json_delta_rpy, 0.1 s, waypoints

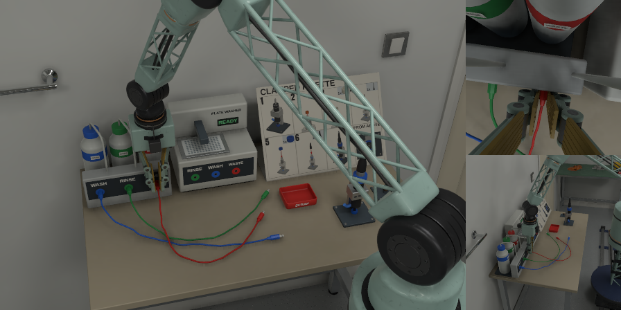R 469 -708 78, 0 -6 -100, -100 -1 1, 13. Camera 565 694 1230, -18 -78 -60, -97 23 0

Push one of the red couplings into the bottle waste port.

{"arm": {"position": {"x": 0.0, "y": -3.3, "z": 0.0}, "rotation": {"roll": -0.9, "pitch": -0.3, "yaw": 0.4}, "grip": 0.00}}
